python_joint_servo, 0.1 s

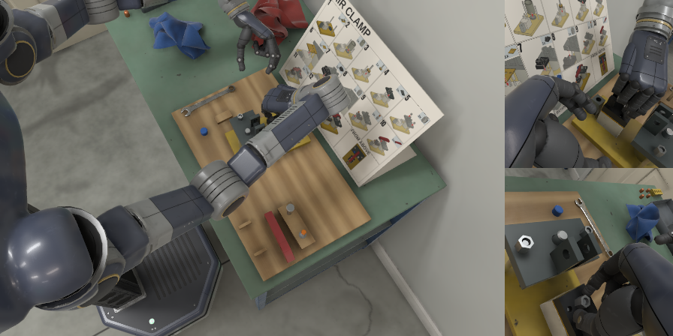R joints -14 58 3 32 34 -99 -107, 552 13 103, 5 4 -100, -52 85 0, 7, tips 14 31 124, 15 63 126, 6 43 69, -10 41 60, -22 39 55. L joints 38 62 -74 43 120 -75 -29, 566 149 158, -46 -62 -64, -80 60 0, 53, tips 15 -13 125, 24 -81 126, 7 -81 126, -10 -40 66, -21 -39 59. Torso joints 697. Base. Camera 267 -411 1049, 16 33 -93, 88 -48 -2
right.servo_j([-0.246, 1.013, 0.048, 0.563, 0.598, -1.721, -1.874])
right.gripper.move(0.007)
right.move_thumb(0.014, 0.031, 0.124)
right.move_index(0.015, 0.063, 0.126)
right.move_middle(0.006, 0.043, 0.069)
right.move_ring(-0.010, 0.041, 0.060)
right.move_little(-0.022, 0.039, 0.055)
left.servo_j([0.666, 1.088, -1.289, 0.754, 2.102, -1.310, -0.514])
left.gripper.move(0.053)
left.move_thumb(0.015, -0.013, 0.125)
left.move_index(0.024, -0.081, 0.126)
left.move_middle(0.007, -0.081, 0.126)
left.move_ring(-0.010, -0.040, 0.066)
left.move_little(-0.021, -0.039, 0.059)
torso.move(0.697)
base.move(0.000, 0.000, 0.000)

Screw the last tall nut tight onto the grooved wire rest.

right.servo_j([-0.246, 1.013, 0.049, 0.563, 0.597, -1.718, -1.871])
right.gripper.move(0.008)
right.move_thumb(0.015, 0.031, 0.124)
right.move_middle(0.006, 0.043, 0.073)
right.move_ring(-0.010, 0.040, 0.064)
right.move_little(-0.021, 0.039, 0.058)
left.servo_j([0.664, 1.088, -1.289, 0.751, 2.102, -1.311, -0.515])
